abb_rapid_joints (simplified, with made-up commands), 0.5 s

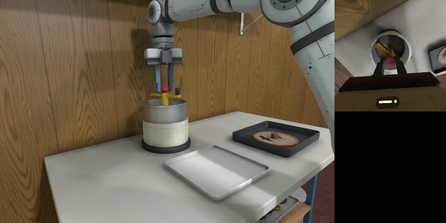R joints 5 21 68 0 92 -155, 601 -52 192, -1 0 -100, -51 -86 1, 29. Torso joints 240. Camera 136 413 262, 68 -70 -22, -72 -69 -3
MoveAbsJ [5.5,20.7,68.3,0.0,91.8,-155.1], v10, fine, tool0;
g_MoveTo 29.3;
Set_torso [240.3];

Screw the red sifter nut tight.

MoveAbsJ [5.3,20.6,68.5,-0.2,91.7,-89.5], v10, fine, tool0;
g_MoveTo 18.8;
